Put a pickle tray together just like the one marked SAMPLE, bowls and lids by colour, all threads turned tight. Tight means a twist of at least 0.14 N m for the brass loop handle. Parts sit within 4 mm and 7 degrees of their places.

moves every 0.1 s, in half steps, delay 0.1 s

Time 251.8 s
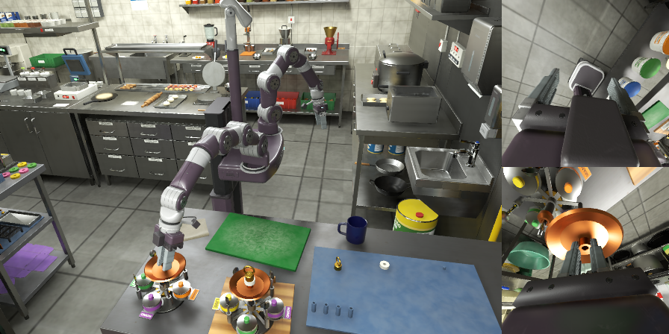C530 R423707452477594476572500430021e464632527 L590706715515598485511483402094e541600698

hold
R492496515
R481498529
R469498545
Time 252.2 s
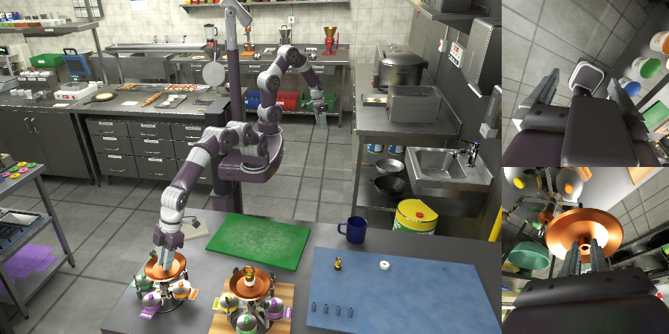C530 R422707454476594476572500430021e463630528 L590706714515598485511483402094e541600698

R462498555
R462500555
R465504550
R474504539501500502500
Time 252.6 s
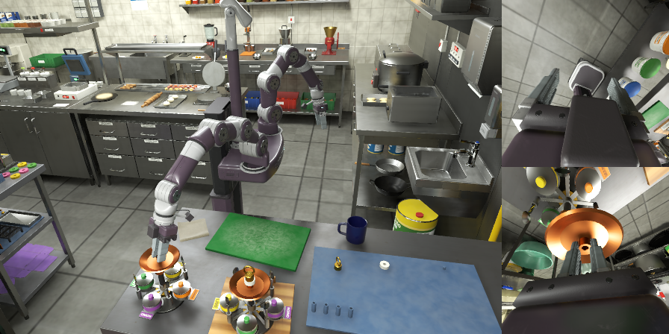C530 R414708465477594475572499430021e460626535 L590706715515598485511483402094e541600698

R485504525
R493502517
R495502510
R498506507
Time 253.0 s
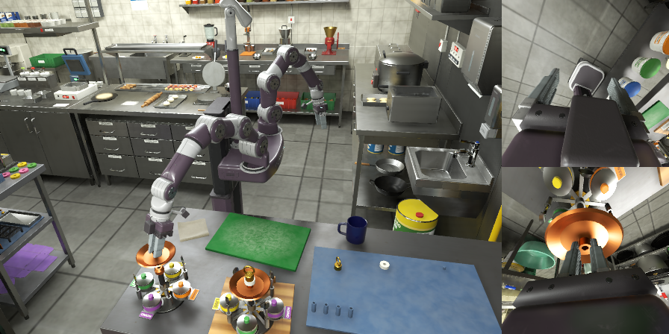C530 R410709470476594476572500430021e458625536 L590706715515598485511483402094e541600697

R499510504
R501510502
R502508501
R502504501
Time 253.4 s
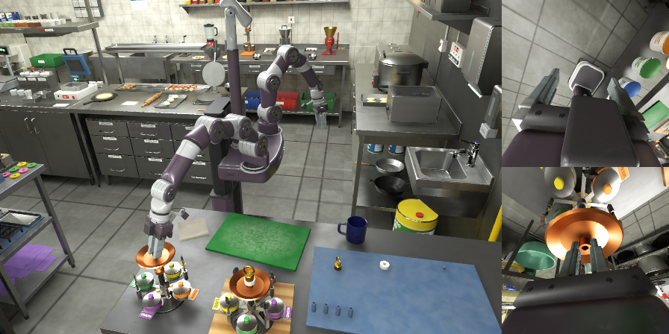C530 R410712470476594476572500430021e458626536 L590706715515598485511483402094e541600698

hold
hold
hold
R501502502
R502508501
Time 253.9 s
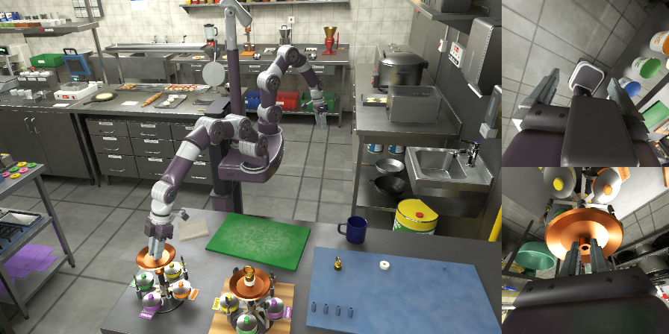C530 R410712470476594476572500430021e458626536 L590706715515598485511483402094e541600698

R502510501
R502510501
hold
R501498504
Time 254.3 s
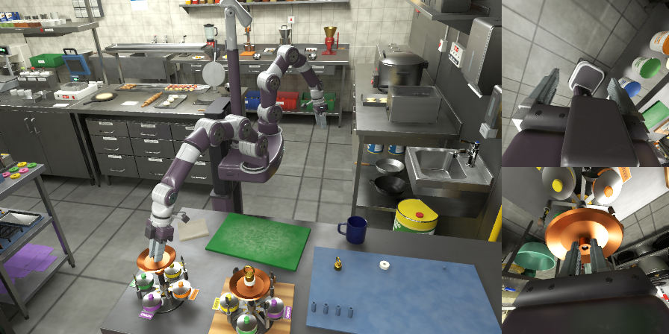C530 R410715470476594476572500430021e457628535 L590706715515598485511483402094e541600698

hold
hold
R502512501
R502524501
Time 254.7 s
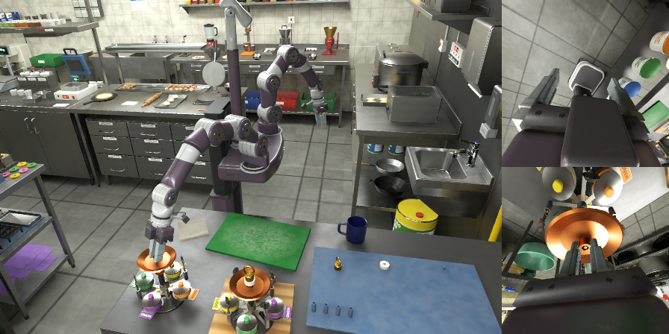C530 R410715470476594476572500430021e457628535 L590706715515598485511483402094e541600698

R501526502
R501520502
R502514501
R502506501
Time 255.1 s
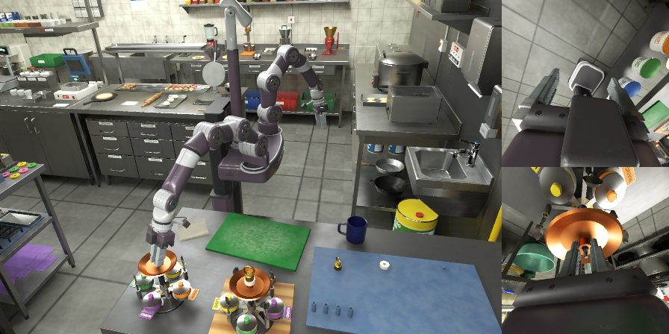C530 R410721470476594476572500430021e457631534 L590706715515598485511483402094e541600698

R503502503
R501502504500500500511
R501500502
hold
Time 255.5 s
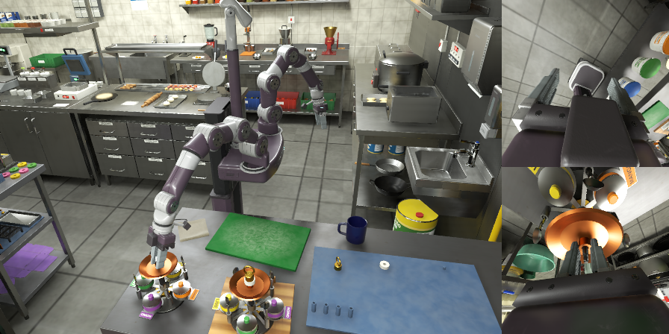C530 R410723470476594476572500430032e456632534 L590706715515598485511483402094e541600698

hold
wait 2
R506486505
R509474510
R516458512
